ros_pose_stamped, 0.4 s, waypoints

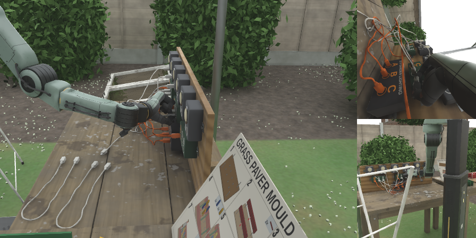R 635 -446 137, 82 -15 -55, 46 74 48, 1, tips 21 43 128, 24 71 131, 8 54 75, -13 51 67. Base. Camera -85 -1376 613, 58 72 -38, 79 -62 3
pose: {position: {x: 0.6352, y: -0.4461, z: 0.1371}, orientation: {x: 0.343, y: 0.810, z: 0.102, w: 0.464}}
gripper: {position: 0.0007}
thumb: {thumb_x: 0.0208, thumb_y: 0.0428, thumb_z: 0.1282}
index: {index_x: 0.0244, index_y: 0.0712, index_z: 0.1314}
middle: {middle_x: 0.0080, middle_y: 0.0540, middle_z: 0.0755}
ring: {ring_x: -0.0134, ring_y: 0.0513, ring_z: 0.0673}
base: {forward: 0.0000, left: 0.0000, turn_left: 0.000}

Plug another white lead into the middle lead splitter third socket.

pose: {position: {x: 0.6396, y: -0.4481, z: 0.1366}, orientation: {x: 0.336, y: 0.813, z: 0.104, w: 0.464}}
thumb: {thumb_x: 0.0255, thumb_y: 0.0678, thumb_z: 0.1133}
index: {index_x: 0.0291, index_y: 0.0474, index_z: 0.1154}
middle: {middle_x: 0.0081, middle_y: 0.0532, middle_z: 0.0761}
ring: {ring_x: -0.0133, ring_y: 0.0505, ring_z: 0.0678}
base: {forward: 0.0003, left: 0.0000, turn_left: 0.000}
